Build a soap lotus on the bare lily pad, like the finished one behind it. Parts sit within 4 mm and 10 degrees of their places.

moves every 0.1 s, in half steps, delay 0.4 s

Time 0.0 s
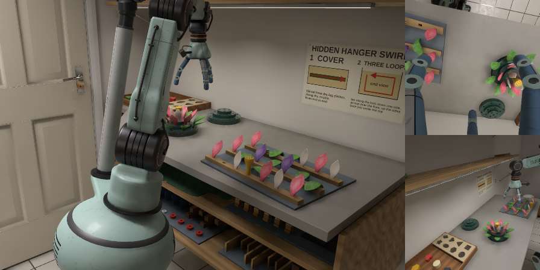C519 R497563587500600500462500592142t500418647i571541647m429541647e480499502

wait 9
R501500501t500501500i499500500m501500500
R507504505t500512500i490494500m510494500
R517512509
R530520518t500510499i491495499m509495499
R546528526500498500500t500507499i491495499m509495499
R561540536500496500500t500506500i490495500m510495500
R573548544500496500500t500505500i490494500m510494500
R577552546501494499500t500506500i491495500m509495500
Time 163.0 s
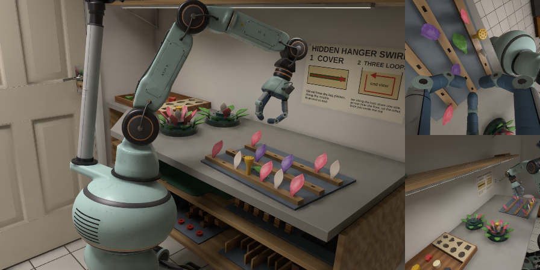C519 R553587535463589476411472535024t500480633i517510633m483510633e493506547

R500538459
R492528477
R492518488
R495510494
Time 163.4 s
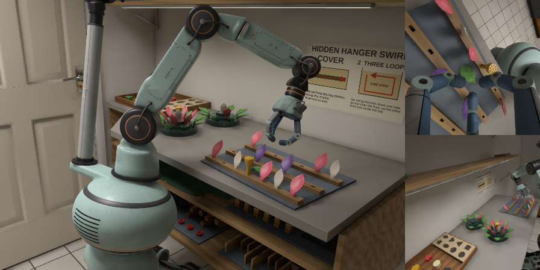C519 R559598513462588472412476542024t500480633i517510633m483510633e502510541

hold
hold
R496514496
R488528490503500500500
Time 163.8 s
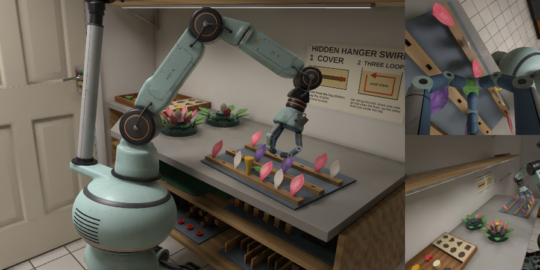C519 R558604507463588471412476542024t500480633i517510633m483510633e504511539

R482532487
R482528487
R485524489
R490518493
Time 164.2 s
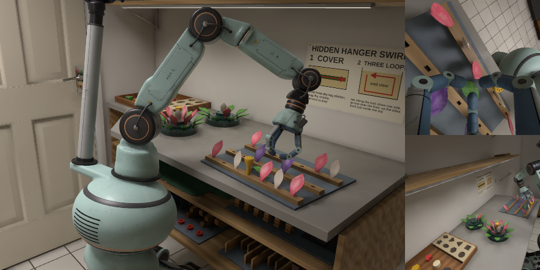C519 R558606507463588471412477541024t500480633i517510633m483510633e504511539

R495510494
R497506497
hold
hold
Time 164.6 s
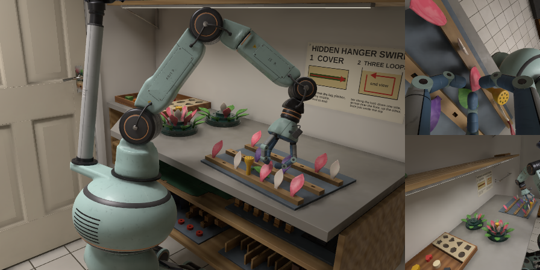C519 R554612504463589472412476541024t500480633i517510633m483510633e505511538

R500500500t500505500i495497500m505497500
hold
Rt500505500i495497500
Rt500505500i495497500m505497500
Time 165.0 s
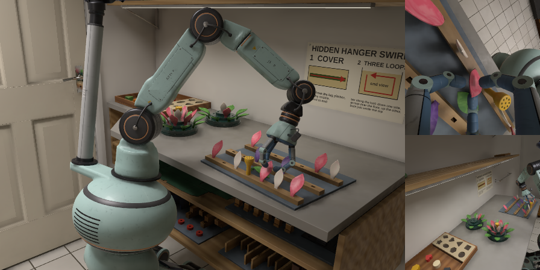C519 R553614503463589472412476541024t500480633i517510633m483510633e505511538

Rt500505500i495497500m505497500
Rt500505500i495497500m505497500
Rt500505499i499499499m505497499
Rt500501498i497498497m503499497
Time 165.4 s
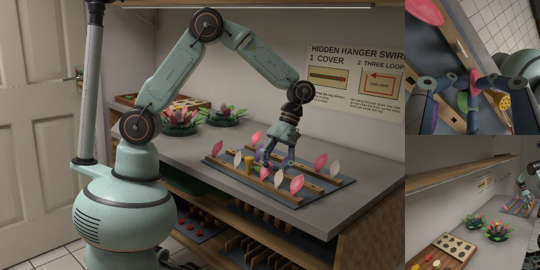C519 R553614503463589472412476541012t500486633i512507633m488507633e505511538

Rt500502497i493496495m505498496
Rt500502497i492495494m505498495
Rt500503498m505499497
R501496501i493496495
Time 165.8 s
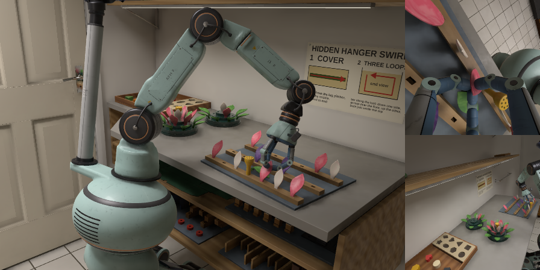C519 R553613503463589472412476541005t500490633i510506634m492505634e505511538

R501494501
R501488501
R500480500
R500476500
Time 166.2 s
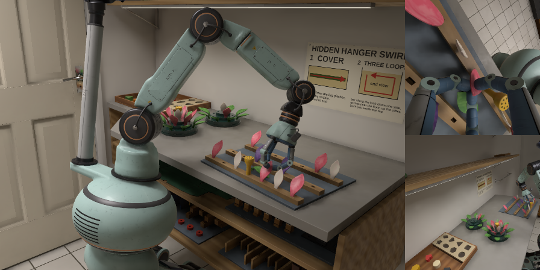C519 R553613503463589472412476541004t500490632i510506633m492504632e505511538

R500478500
R500486500
hold
Rm505501497
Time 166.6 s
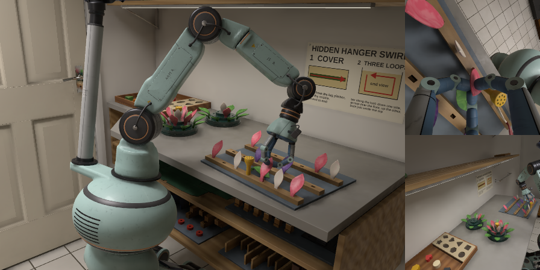C519 R553610503463589472412476541004t500490632i510505633m492503632e503510538

hold
R500498500
R500486500
R500470500
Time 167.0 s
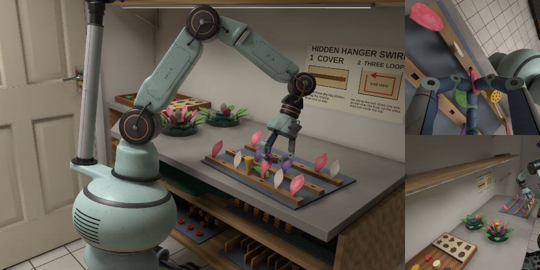C519 R553608503463589472412476541004t500490632i510506633m492503632e502510538

R498452504
R495438510499502499500t500502499i493495494m505502498
R493442522499506499500
R489456538499510496500
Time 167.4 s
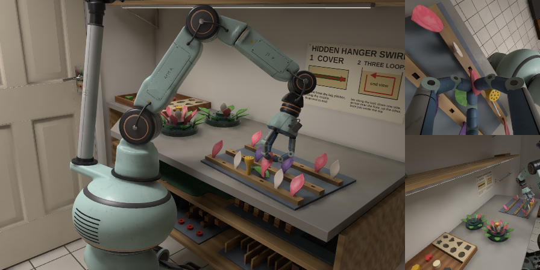C519 R553606503463589472412476541004t500490632i510506633m492504632e502509538

R483472562498518489500
R475482582496530484500
R471490592497542479500
R471498595497552473500
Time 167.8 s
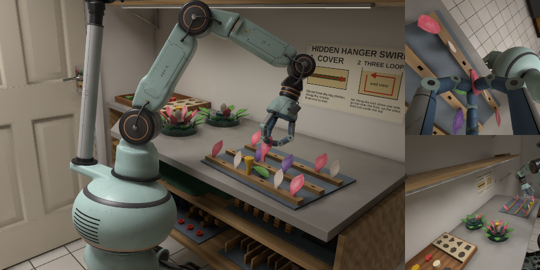C519 R552593508464589473413479545004t500490632i510506633m492504632e494506541

R471502595498556472500
R472502597500558473500
R472502597502560476500
R471504595505560476500
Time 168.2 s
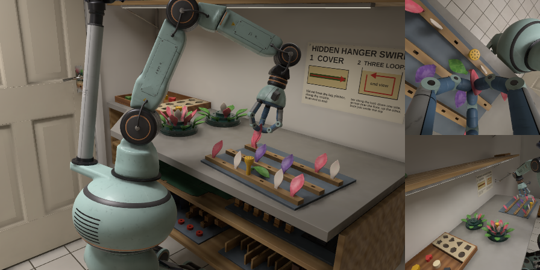C519 R546590528472594479428494569004t500490632i510506633m492504632e482501546

R471506595507560478500
R472506594508560479500
R472506594511560482500i492494493m504502498
R472504594512560484500
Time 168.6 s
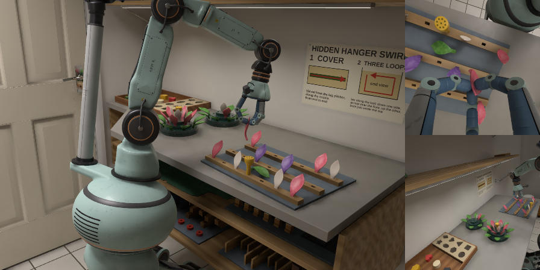C519 R541591546482598488459504591004t500490632i510506633m492504632e473499547

R472504594513560485500
R474506592515560486500
R475506591516558488500
R474504592517558489500
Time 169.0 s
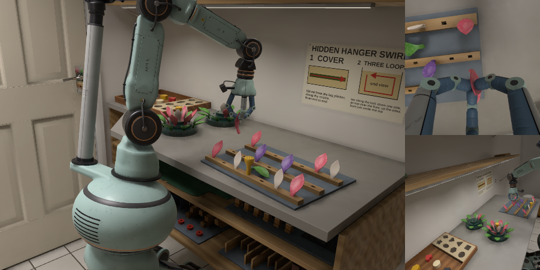C519 R535592567494600498504502600004t500490632i510506633m492504632e462497546

R472506591520558492500
R474506589523556492500
R474504589523556492500
R474504587523554495500
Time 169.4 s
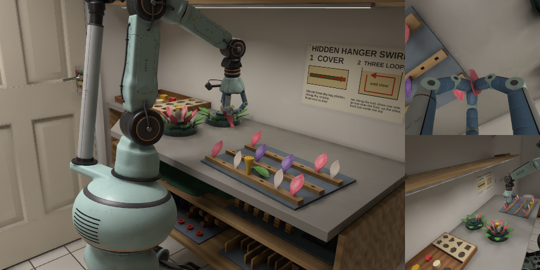C519 R529593590507599509551489586004t500490632i510506633m492504632e457496542

R475506585524550497500
R477506584526550498500
R477506584526550498500
R477506581527548500500
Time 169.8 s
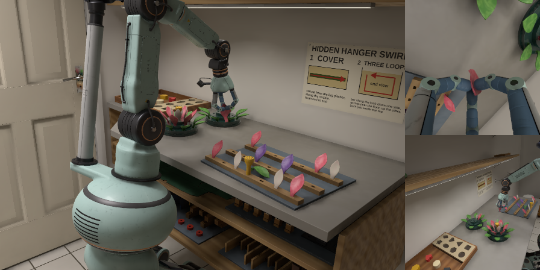C519 R524594607517597518577475559004t500490632i510506633m492504632e457496541

R477506578528544501500
R478504577527542503500
R477506581527540503500
R477508584527538503500
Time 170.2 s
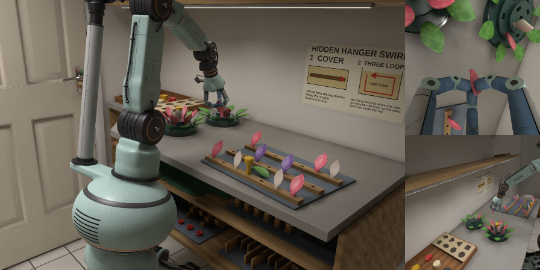C519 R519595626527593526592467521004t500490632i510506633m492504632e461496543

R477508584522532504500
R478510583518522502500
R486512565511512500500
R494514544506506500500
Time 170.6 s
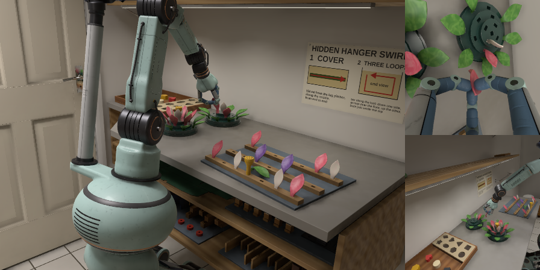C519 R515596643536587534593468485004t500490632i510506633m492504632e465498550

R505520526
R509524513
R511520503
R507512499
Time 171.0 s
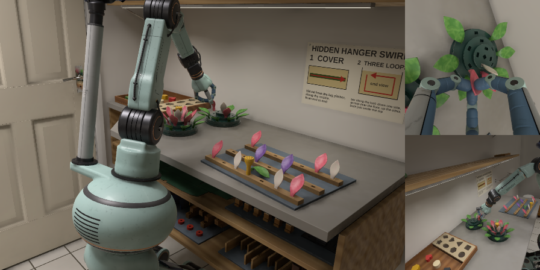C519 R511598659540584537590471468004t500490632i510506633m492504632e467501562

R504508499
hold
R500500500
hold
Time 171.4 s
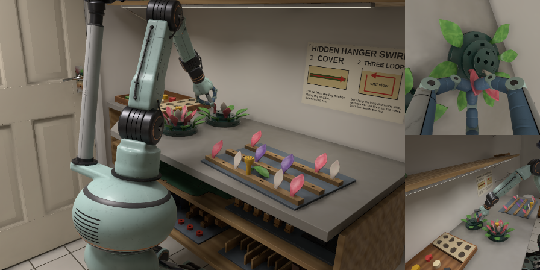C519 R513603662540584538590471468004t500490632i510506633m492504632e469503567

hold
R500504497503500500500
R502508496504502502500
R503508494
R506508497
R506508500
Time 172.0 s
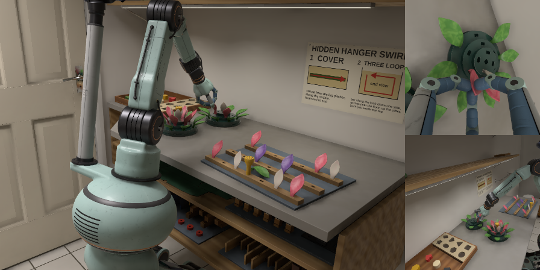C519 R513603662540584538590471468004t500490632i510506633m492504632e469504567

R503508500
R501506499
R501506499
R500508500
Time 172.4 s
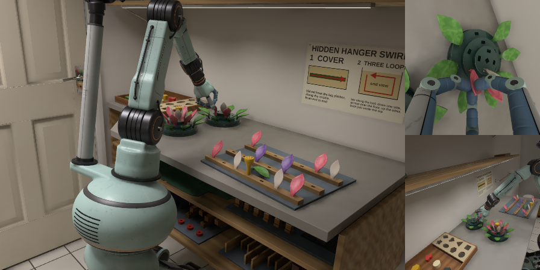C519 R514605661540583539590473466004t500490632i510506633m492504632e469504567

R500510500
R500510500
R500510500
R499510501
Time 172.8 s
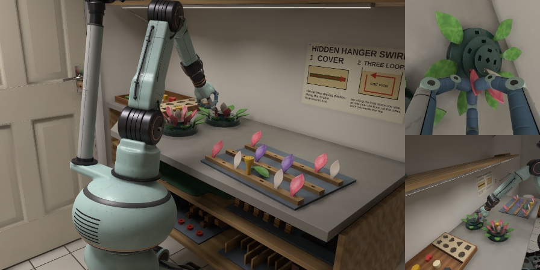C519 R514607661540583539590473466004t500490632i510506633m492504632e470504568

R500508500
R500506500
R500500500
hold
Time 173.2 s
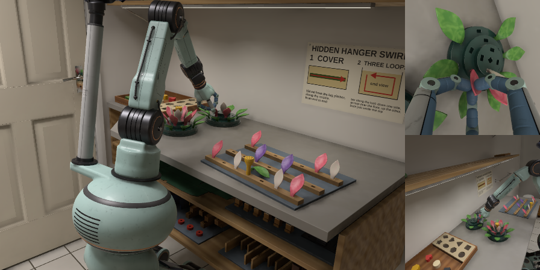C519 R514609661540583539590473466004t500490632i510506633m492504632e470505569

hold
hold
hold
hold
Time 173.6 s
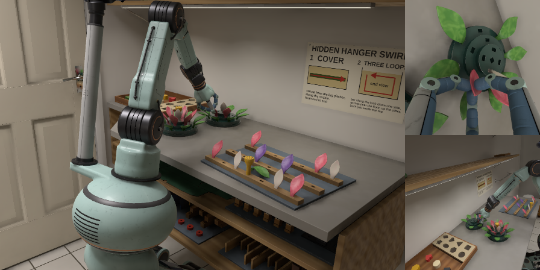C519 R514609661540583539590473466004t500490632i510505633m492504632e470505569

Rt500501499i495497496m502501499
Rt500501500i499500500m501500500
Rt500498500i502501500m498501500
Rt500496500i503502500m497502500
R501500501t500497500
Rt500498500i501500500
Rm499501500
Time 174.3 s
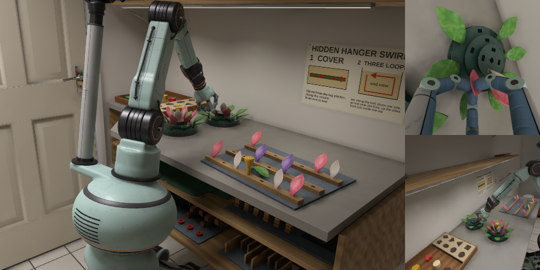C519 R514609661540583539590473466005t500490632i510505633m492504632e470505569

Ri499500500
R499498499m499501501
R497494497
R494490497
R492484494
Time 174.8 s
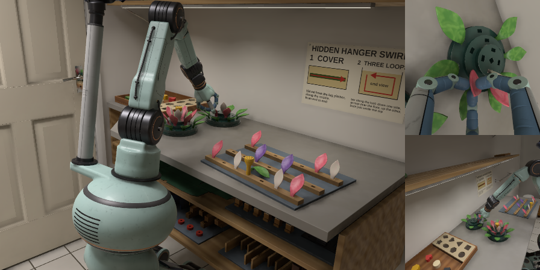C519 R514609661540583539590473466011t500487632i513506633m489506632e470505570

R491480490
R491476487
R492478480
R496480466
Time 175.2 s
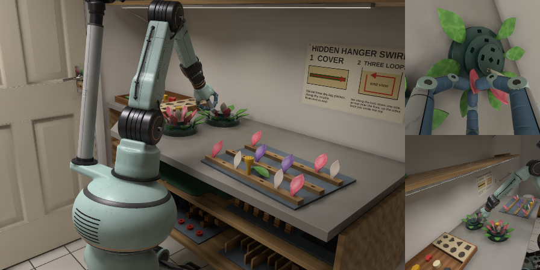C519 R513608660540583539590473466012t500486632i512507633m488507633e470504569

R507484445t500489501i509505500m491506500
R519492420498500504500t500482501i516509500m484509500
R525498403497498508500t500484500i514508500
R530502396497498511500
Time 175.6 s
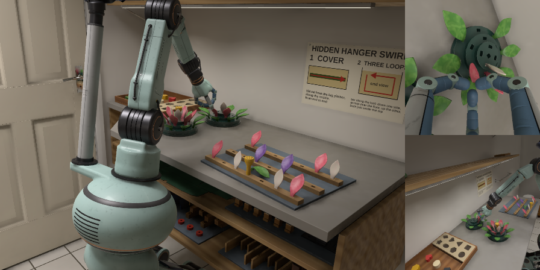C519 R511603656540583539590473467012t500486632i512507633m488507633e468502564

R531504401497500511500
R529504405495500513500
R528504406495498513500
R531506406495498513500
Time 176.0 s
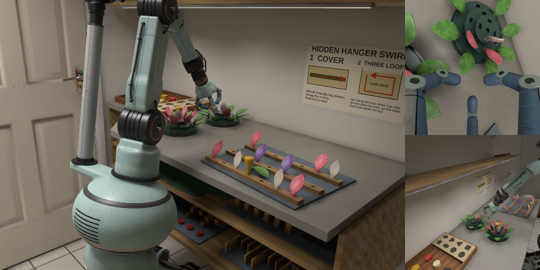C519 R515601638536585539592476468044t500469633i526515633m474515633e465498551

R531506401494498514500
R533504397495498515500
R536504391495498515500
R536506388495498515500
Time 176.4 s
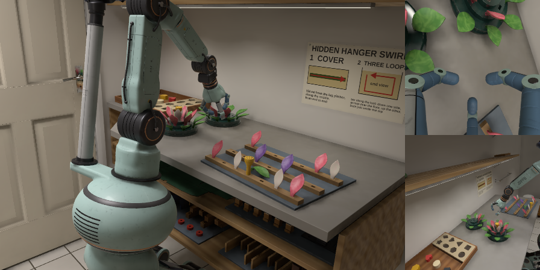C519 R522602617528589537593484468048t500468633i528516633m472516633e459496541

R537508387494498514500
R537508387494498514500
R537508384494498517500
R539508380494498517500
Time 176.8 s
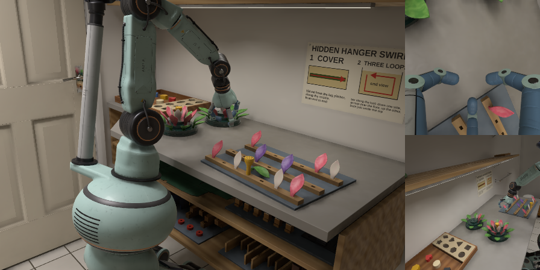C519 R529603594517592535595494470048t500468633i528516633m472516633e453495541

R539508380494498517500
R539508377491498517500
R541508376491498517500
R542508374494498517500
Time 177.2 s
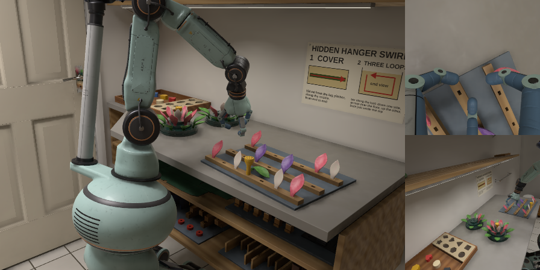C519 R536604569507594533596504471048t500468633i528516633m472516633e459496546

R538510378495498515500
R534512387494498511500
R531514404494498508500
R521514432
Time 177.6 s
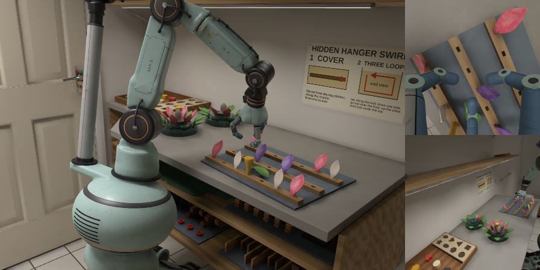C519 R544606542495595530595514472048t500468633i528516633m472516633e475499544

R512518457497500503500
R504524480
R502528493
R500522500
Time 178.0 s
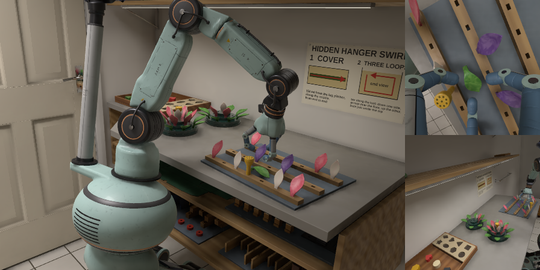C519 R551608519488595528594520473048t500468633i528516633m472516633e490503535

R498512504
hold
hold
hold
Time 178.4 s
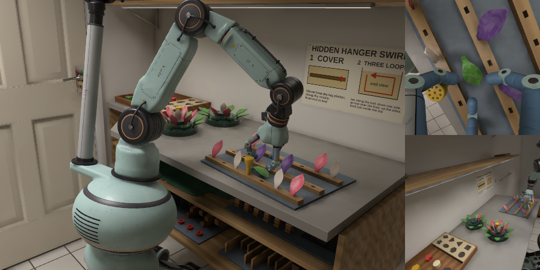C519 R552613515487595528594521473048t500468633i528516633m472516633e495506532

R497516497500502503500
R494530497500504503500
R496530501
R495524507
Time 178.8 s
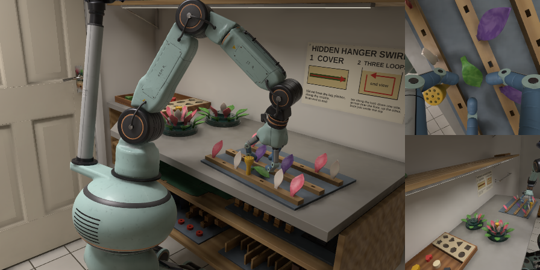C519 R552614516487595528594521473048t500468633i528516633m472516633e496506532

R495522507501500501500
R497518506
R500512503
R500506503
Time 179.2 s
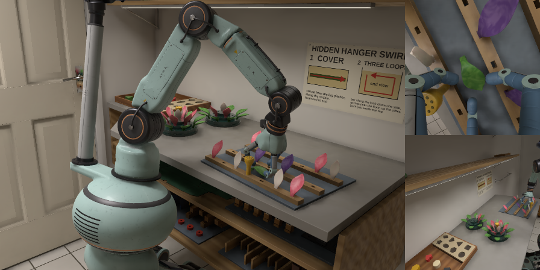C519 R551619516486595528593522471048t500468633i528516633m472516633e498507531

R499504501
hold
hold
Rt500506500i495498501m505497500
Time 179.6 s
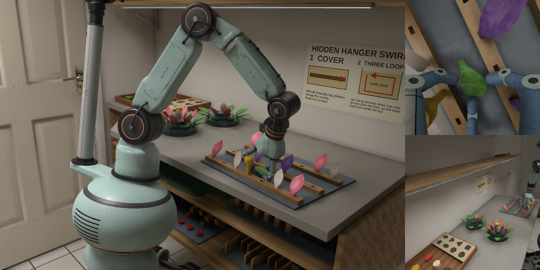C519 R550623517486595528593523471048t500468633i527516632m472516633e500508531

Rt500501500i499500500m501500499
Rt500502499i496498499m504498498
Rt500502499i496498498m503498498
hold
R500496500t500504499i495497498m505498499
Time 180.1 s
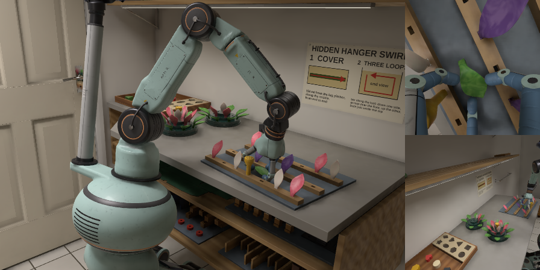C519 R550623517486595529593522471043t500471633i526515632m474515633e500508531

R500490500t500504499i494497498m505498499
R500484500
R500478500i494496497m505498498
R500470500
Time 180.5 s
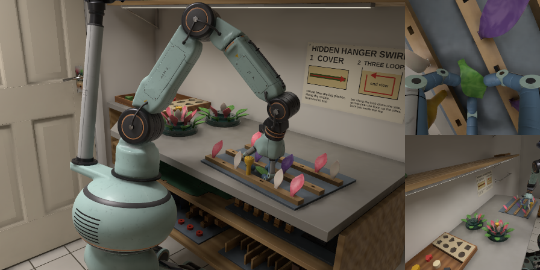C519 R550623517486595528593523471040t500471632i524514632m476513631e500508531

R500470500
R500480500
hold
hold
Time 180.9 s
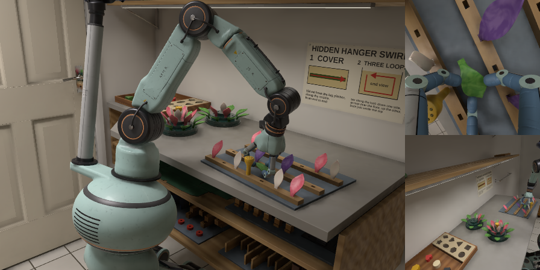C519 R550619517486595528593523471039t500472632i524514632m477513632e498507531

hold
R497486503
R495470507
R502452514500500497500
R518442519
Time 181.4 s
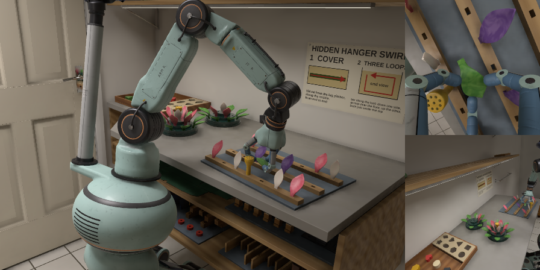C519 R550616517486595528593523471039t500472632i525514632m477513632e496506532

R549442520503498494500
R578450520505498493500
R594468519505500490500
R593490518506500489500
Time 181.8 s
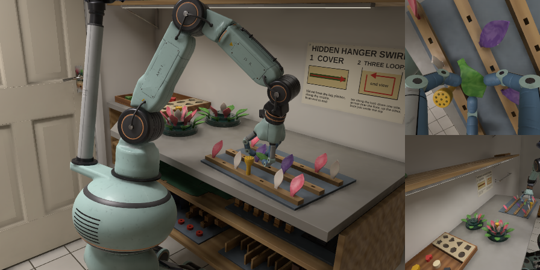C519 R550610518486595528593522471039t500472632i525514632m477513632e492504534

R573514517506500489500i493497497m506499498
R546538515505500490500
R515564513505500493500
R497584514503500494500
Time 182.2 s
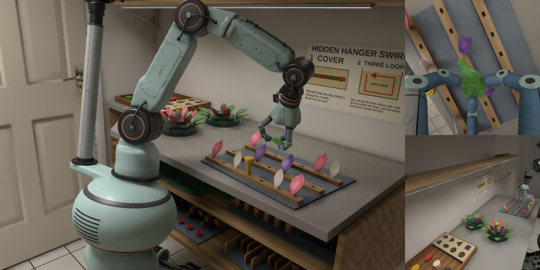C519 R565599523491595530594518472039t500472632i525514632m477513632e496506534

R485574511502500496500
R483556508
R487536504500500497500
R493522501
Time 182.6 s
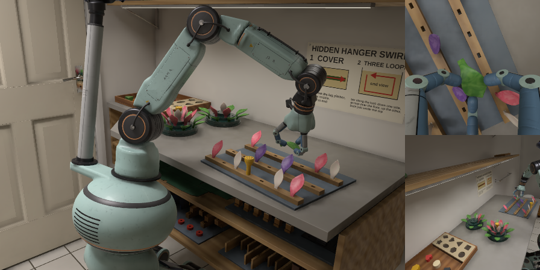C519 R576607526496594534595513473039t500473632i525514633m477514632e504511532

R499510501
hold
hold
hold
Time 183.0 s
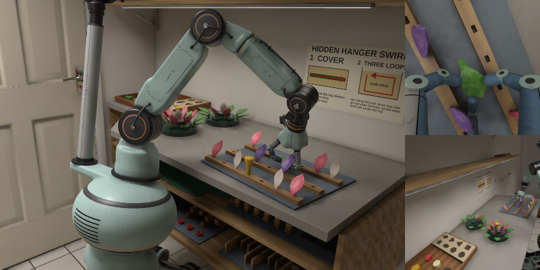C519 R573620528498594534596511474039t500473632i525514633m477514632e506512532

R499502499
R499508499
R499510499
R499508499
R500508500
